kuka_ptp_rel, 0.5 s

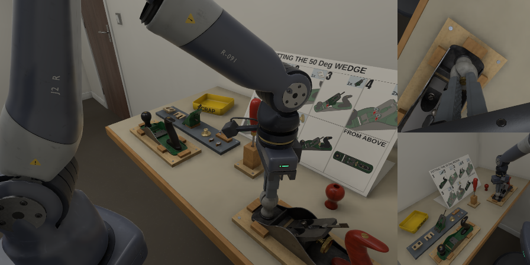R joints 53 31 97 0 52 13, 305 -325 93, 0 0 -100, 92 40 0, 10. Torso joints 524. Base. Camera -90 -360 464, 77 37 -51, 40 -92 -7

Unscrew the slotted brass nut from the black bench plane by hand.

PTP_REL {A1 0.04, A2 0.04, A3 -0.06, A4 -0.09, A5 0.12, A6 -57.72}
GRIP(7.3)
